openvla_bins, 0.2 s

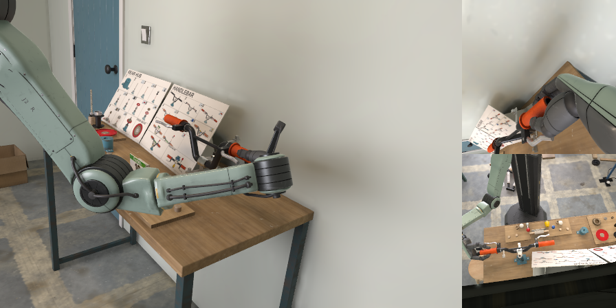R 45 8 927, -56 -27 78, 67 40 62, 20, tips 20 35 148, 31 76 150, 8 73 149, -13 51 68. Base. Camera 498, 11 -94 -33

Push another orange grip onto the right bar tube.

134 131 122 128 128 128 13 128 128 128 128 128 128 128 128 128 128 128 128 128 128 129
